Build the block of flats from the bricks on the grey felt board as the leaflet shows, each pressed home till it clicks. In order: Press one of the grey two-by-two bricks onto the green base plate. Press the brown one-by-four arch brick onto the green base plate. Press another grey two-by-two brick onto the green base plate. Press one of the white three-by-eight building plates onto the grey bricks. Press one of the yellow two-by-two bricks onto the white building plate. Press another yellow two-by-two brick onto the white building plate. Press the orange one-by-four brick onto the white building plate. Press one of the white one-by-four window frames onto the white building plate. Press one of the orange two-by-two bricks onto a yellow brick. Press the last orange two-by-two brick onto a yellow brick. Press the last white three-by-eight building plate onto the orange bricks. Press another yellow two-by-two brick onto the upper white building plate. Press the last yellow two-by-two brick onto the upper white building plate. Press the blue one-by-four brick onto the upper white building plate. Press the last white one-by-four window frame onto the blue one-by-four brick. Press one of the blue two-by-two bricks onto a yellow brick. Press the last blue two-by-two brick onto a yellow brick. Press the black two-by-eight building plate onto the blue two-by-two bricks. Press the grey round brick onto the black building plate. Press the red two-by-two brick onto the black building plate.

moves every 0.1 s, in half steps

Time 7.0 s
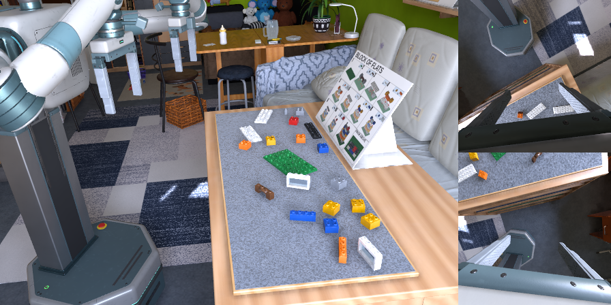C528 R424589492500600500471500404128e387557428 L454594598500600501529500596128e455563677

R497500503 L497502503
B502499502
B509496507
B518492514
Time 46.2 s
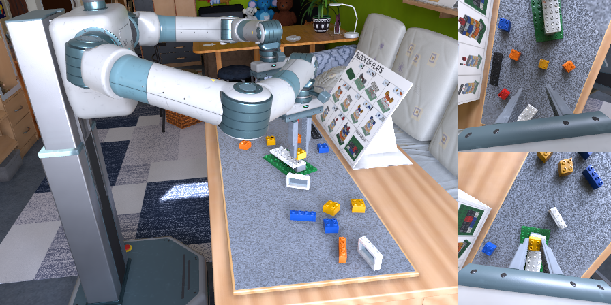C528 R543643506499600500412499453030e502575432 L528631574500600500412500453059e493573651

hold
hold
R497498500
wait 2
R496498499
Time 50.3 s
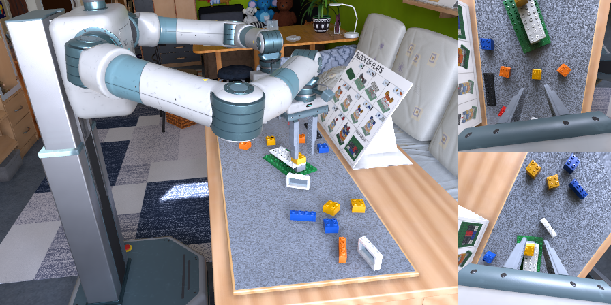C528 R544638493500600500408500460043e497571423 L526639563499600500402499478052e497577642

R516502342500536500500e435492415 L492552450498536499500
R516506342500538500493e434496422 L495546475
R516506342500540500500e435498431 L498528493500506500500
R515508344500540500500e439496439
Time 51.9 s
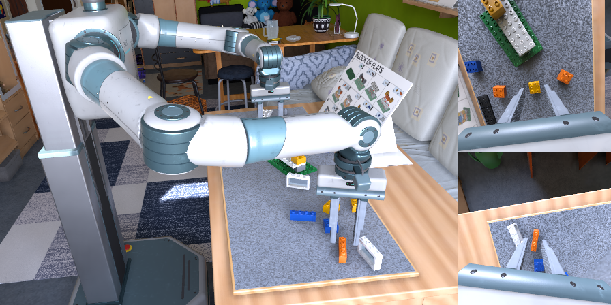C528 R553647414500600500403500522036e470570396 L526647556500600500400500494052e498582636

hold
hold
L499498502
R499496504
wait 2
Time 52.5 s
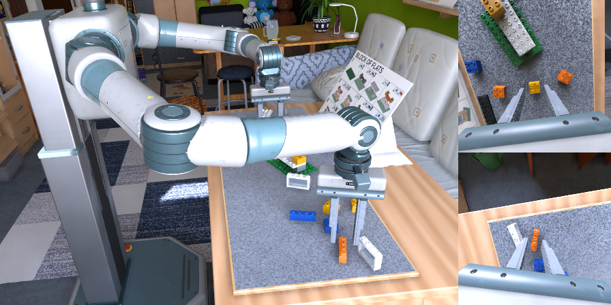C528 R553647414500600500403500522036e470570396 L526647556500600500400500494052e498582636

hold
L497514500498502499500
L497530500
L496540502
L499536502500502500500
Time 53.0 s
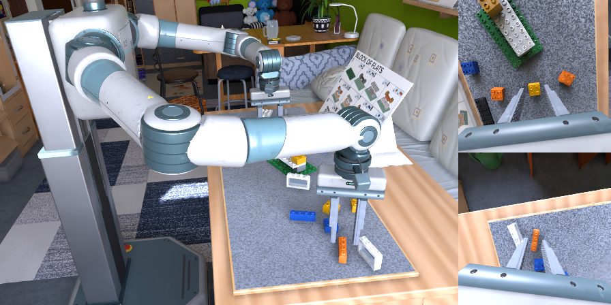C528 R554647414500600500403500522036e471570396 L525651556500600500400500495052e497584636

L497524503
L499510502
hold
L499498502500500500460
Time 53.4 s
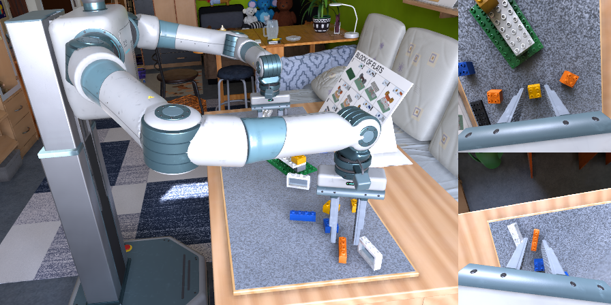C528 R554647414500600500403500522036e471570396 L526654556500600500400500496052e497586636

L499498502500500500460
L499498502500500500460
hold
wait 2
L497478500
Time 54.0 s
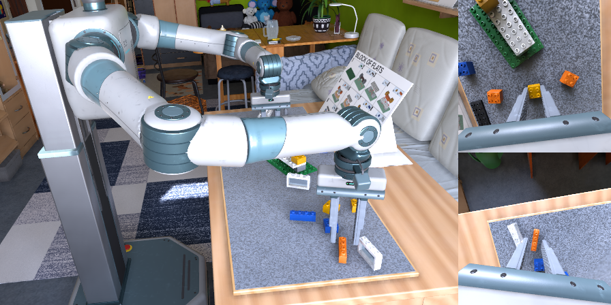C528 R554647414500600500403500522036e471570396 L526654556500600500400500496030e497585636

L498456496500498500500
L504430470498486499500
L510422438500472500500
L518432403500454500500
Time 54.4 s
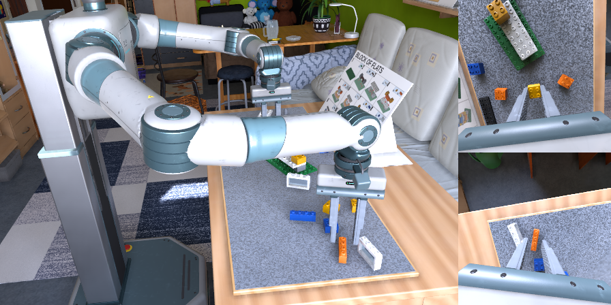C528 R553647414500600500403500522036e471570396 L527645551500600500401500489030e499581632

L522452386500444500500
L521478383500444500500
L520496397498452499500
L513516431500470497500
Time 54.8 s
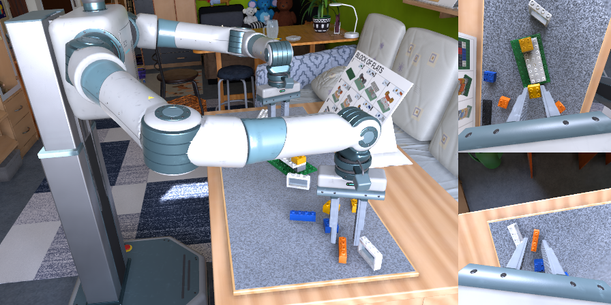C528 R554647414500600500403500522036e471570396 L530640532499600501409499458030e504578612

L506528464
L500526490
hold
hold
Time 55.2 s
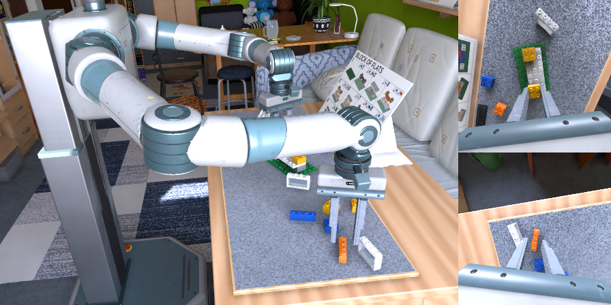C528 R554647414500600500403500522036e471570396 L532644527500600500412500453030e504580607

hold
hold
R496514502 L497502503
R495530503 L496504505500498500500
R495540503 L496506505
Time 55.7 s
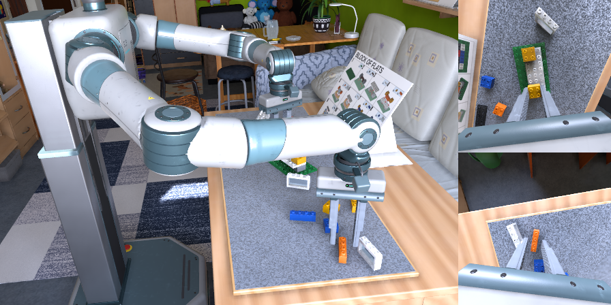C528 R553649414500600500403500522036e470571396 L531644527500600500412500453030e504581608

R496534502 L497506503
R499520502 L499506502
L499506502
hold
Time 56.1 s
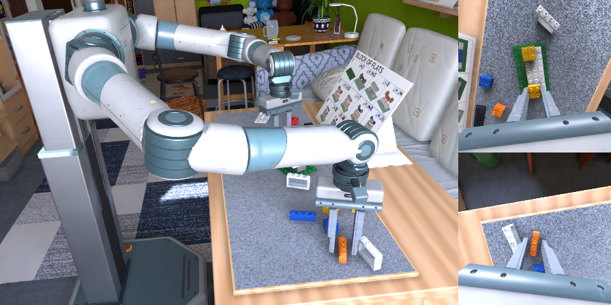C528 R553654414500600500403500522036e471573396 L531646527500600501412500452030e503581608

hold
R499498502500500500464 L497508500
L497512500
L497516500
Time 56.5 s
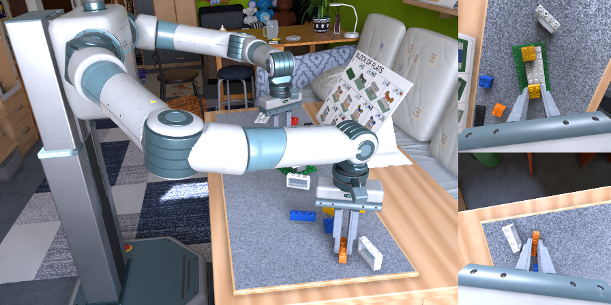C528 R553654414500600500403500522014e471573396 L531646527500600501412501452030e503582607

L499518502
L499516502
hold
hold
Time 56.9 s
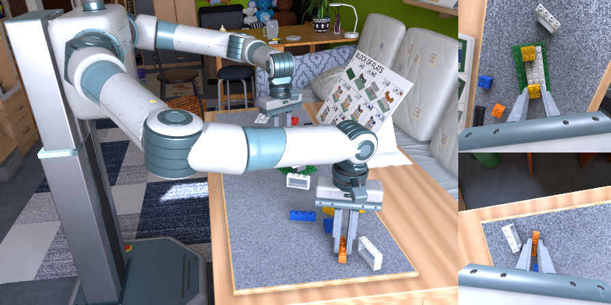C528 R553654414500600500403500522014e471573397 L531646527500600500412500452030e503582607

hold
hold
R500498500
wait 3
L497506500
L497500500
L497498500
L497498500500500500513
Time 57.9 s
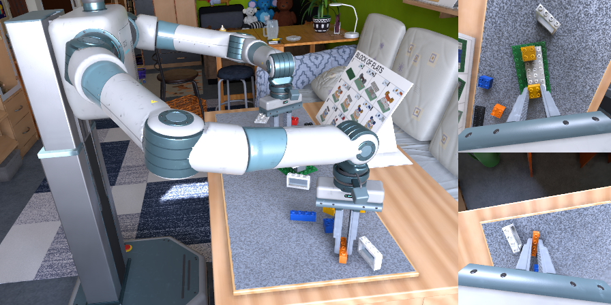C528 R553655414499600500403499522014e471573397 L531646527500600500412500452030e503582607

hold
hold
hold
R497494503 L497494503
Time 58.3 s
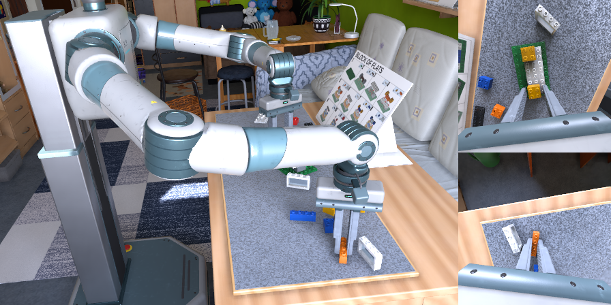C528 R553654414500600500403500522014e471573396 L531647527500600500412500452043e503582607

R497476503 L499478504
R497452510 L500460510
R490432541501494498500 L504442537
R481426580500488500500 L505438572
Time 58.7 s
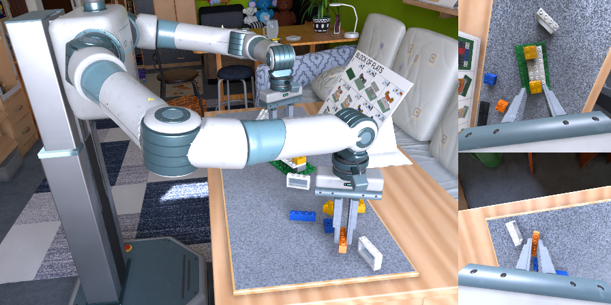C528 R553647417500600500402500521014e470571396 L532640530500600500412500452043e504579609

R472438619500480500500 L509450609
R468456642499474502500e524488518 L514466631
R465472653502468501500 L515480642
R465482655502466501500 L515484642
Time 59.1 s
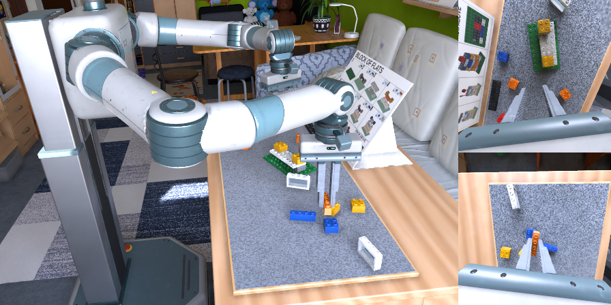C528 R548640441501600500400501505014e473568397 L535634552500600500412500452043e502575627

R464484654502464501500 L515488642
R464484657502464501500 L513488638500500500500
R462482656502464501500 L512488627
R462482656502464501500e567502566 L509488611
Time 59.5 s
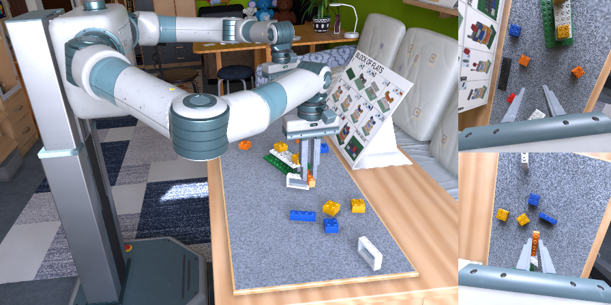C528 R542637467500600500401500484014e481570405 L537632575500600500412500452043e495573647

R464482654500464500500e569502573 L508492584
R464484654500464500500e573500584 L504494561
R464484654500466500500 L503496534
R465484653502470501500
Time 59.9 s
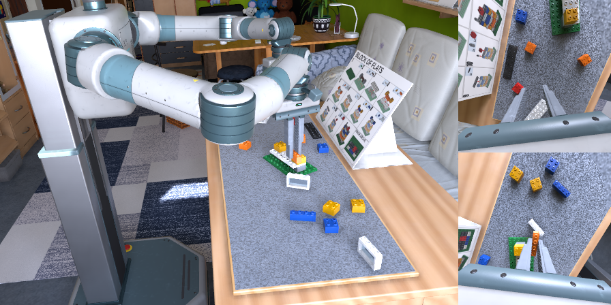C528 R536634494500600500407500463014e493569418 L538631585500600500412500452043e491572655

R468494639502474501500 L499498504
R472506619502478501500
R479522582
R487532544
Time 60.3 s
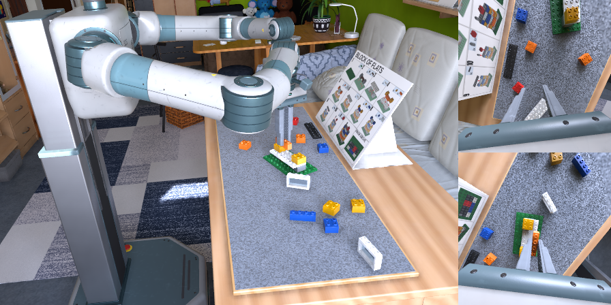C528 R532636513500600500412499453014e503571433 L539631585500600500412500452043e491572655

R493526515501498498500
R497514503
hold
L497498500
hold
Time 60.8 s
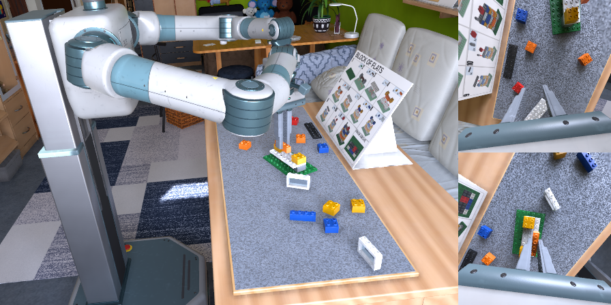C528 R532639514500600500412500452014e503573434 L538631585500600500412500452043e491572655

hold
R497504497
R498512496500502500500
R498522496
R498526499
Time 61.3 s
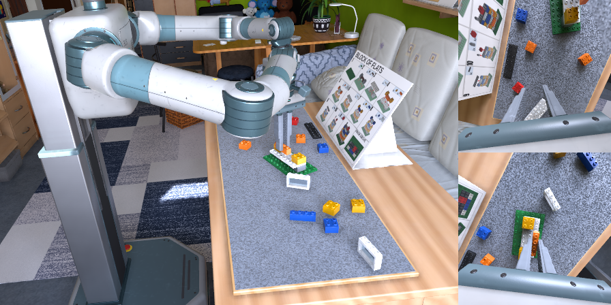C528 R532641514500600500412500453014e503575434 L538631585500600500412500452043e491572655

R499524502
R499518502
R500512500
R500508500
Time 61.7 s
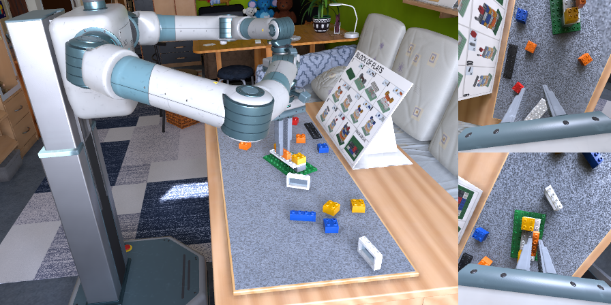C528 R532645514500600500412500453014e503577434 L538631585500600500412500452043e491572655

hold
R497504500
hold
hold
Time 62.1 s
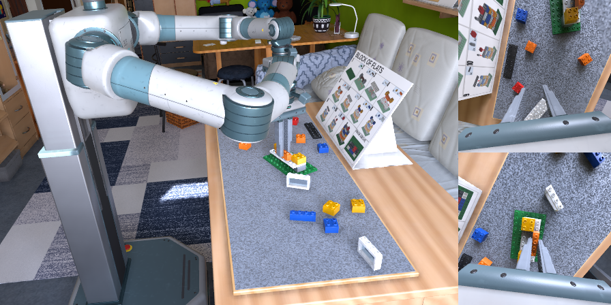C528 R532645514500600500412500453014e502577434 L538631585500600500412500452043e491572655

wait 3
R494500501
hold
R494502501
R497506500
R497510500
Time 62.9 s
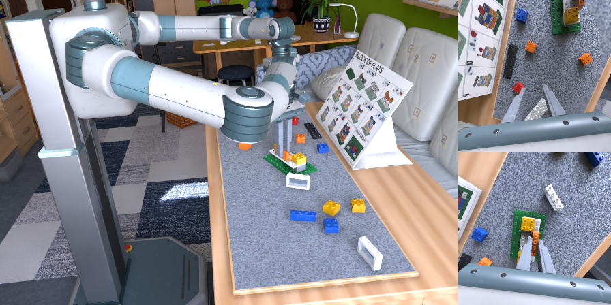C528 R532646514500600500412501453014e502577434 L538631585500600500412500452043e491572655

R497514500
R499518502
hold
hold
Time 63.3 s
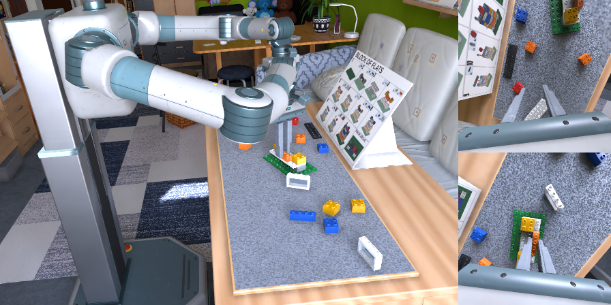C528 R532647514500600500412500453014e502578434 L538631585500600500412500452043e491572655

hold
R500504500
R497500500
R497498500
R497498500500500500513
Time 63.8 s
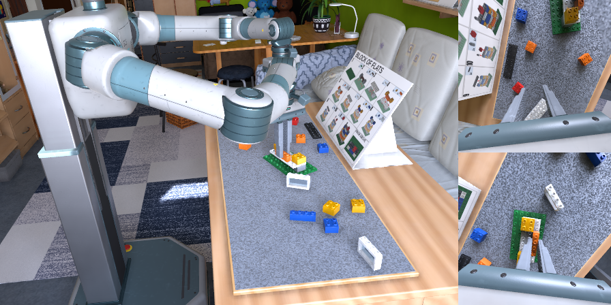C528 R532647514500600500412500453014e502578434 L538632585500600500412500452043e491572655

hold
hold
hold
R500494500
R500474497
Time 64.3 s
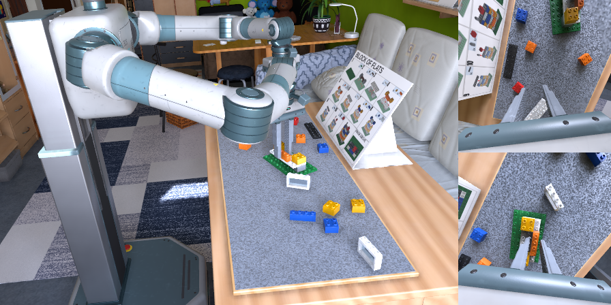C528 R532647514500600500412500453027e502578434 L538631585500600500412500452043e491572655

R501454493500504500500
R505444468500520500500
R513448441500540500500
R518464422500558500500e474476447
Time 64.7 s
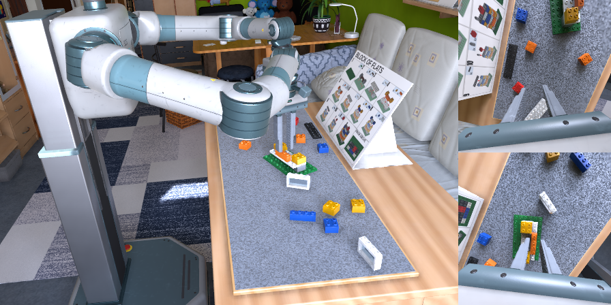C528 R533639509500600500408500462027e501574430 L538631585500600500412500452043e491572655

R519480417500566500500
R518494419500570500500
R518498422500570500540
R518506419500570500540
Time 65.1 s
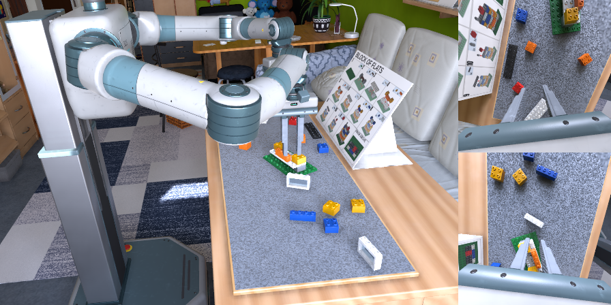C528 R537637495500600500400500502032e495571421 L538631585500600500412500452043e491572655

R518514419500566500540
R513526438499548502520
R508534462500528500500
R503526484
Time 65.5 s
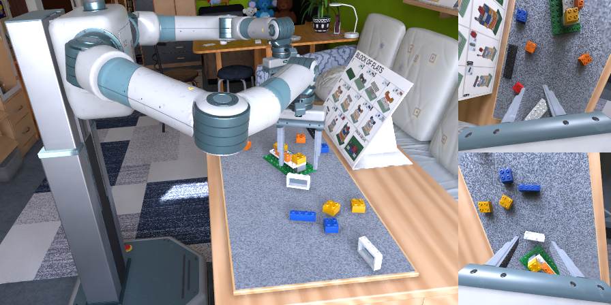C528 R539640484500600501405499533083e490573414 L538631585500600500412500452043e491572655

hold
R499502502498500499500
hold
hold
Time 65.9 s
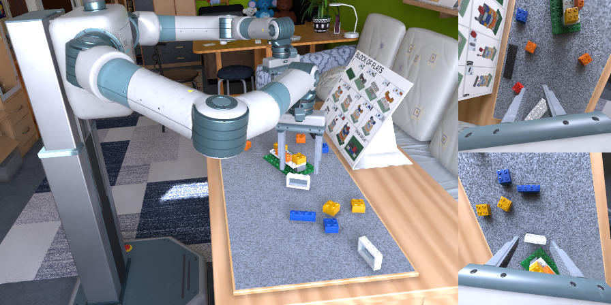C528 R540642483500600500406500534083e490574414 L538631585500600500412500452043e491572655

hold
hold
R497514500
R494530501
R494540501
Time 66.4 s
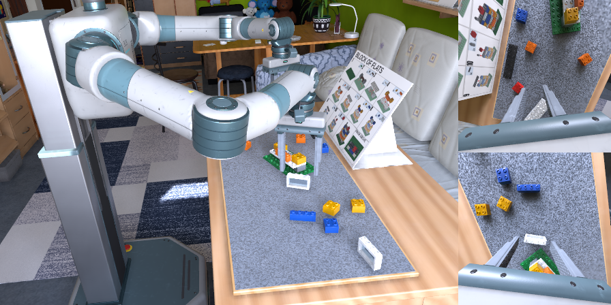C528 R539645483500600500406500534083e490575414 L538631585500600500412500452043e491572655

R496536499
R497522500
hold
hold
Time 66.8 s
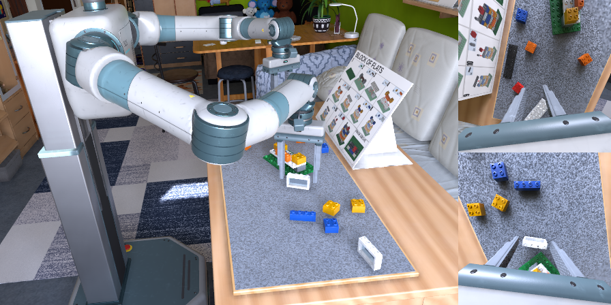C528 R539650483500600500406500534083e489578414 L538631585500600500412500452043e491572655

R499498502500502500460
R497498500500502500460
R497498500500500500460
R497498500500500500490
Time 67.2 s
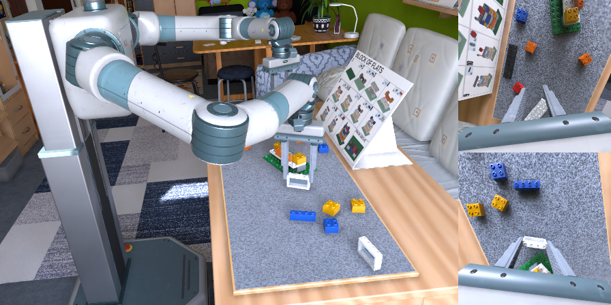C528 R539650483500600500406500534062e489578414 L538631585500600500412500452043e491572655

R499498502500500500490
R499498502500500500490
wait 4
R497476500
R498454506500502500500
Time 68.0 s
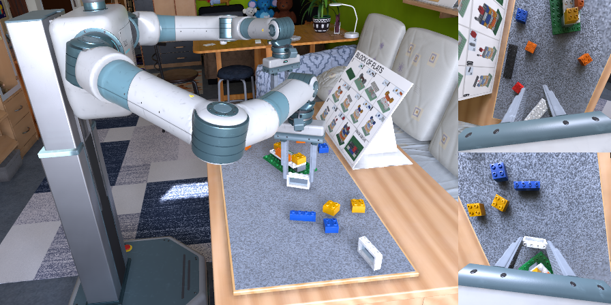C528 R539648483500600500406500534062e489577414 L538631585500600500412500452043e491572655

R494428529500516500500
R493420556500532500500
R489428579499550502500e546472554
R489442589499560502500
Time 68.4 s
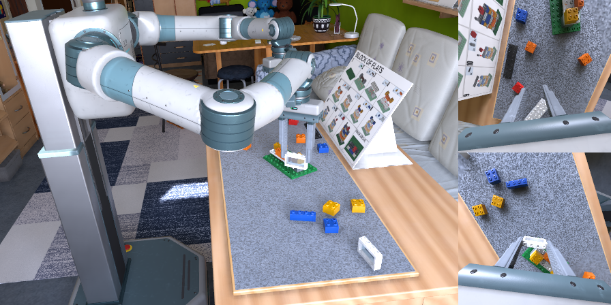C528 R538636492500600500415500553062e493573418 L538631585500600500412500452043e491572655

R488458594500566500500
R488468596500566500500
R487478598500564500500
R488488594500556500500
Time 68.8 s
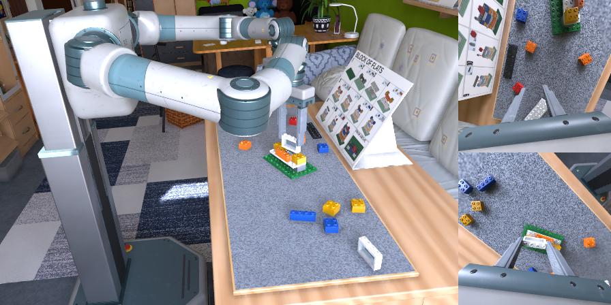C528 R536631509499600500441500581062e501571430 L538631585500600500412500452043e491572655

R490508569500538500500
R494524539
R497524513501506498500
R497514503
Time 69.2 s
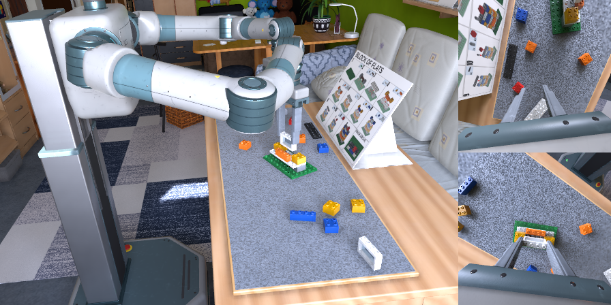C528 R536634516500600500452500588062e505573437 L538631585500600500412500452043e491572655

hold
hold
hold
hold
R497502500496502499500
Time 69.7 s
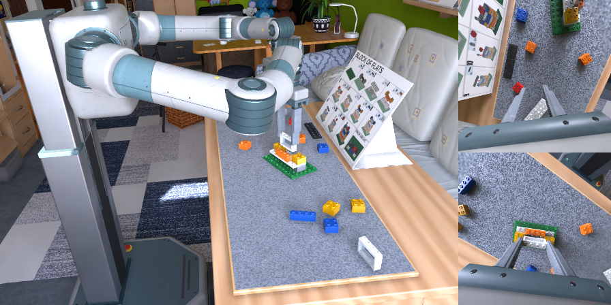C528 R536634516500600500452500588062e504574437 L538631585500600500412500452043e491572655

R496506499493502496500
R497510500491502495500
R497512500491500495500
R496510502
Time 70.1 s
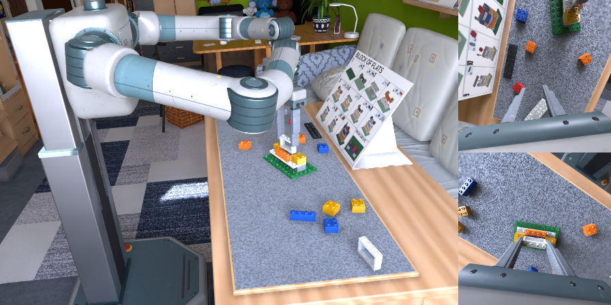C528 R536636516502600495453505588062e505574439 L538631585500600500412500452043e491572655

hold
R495500503
hold
R496498502503500500500
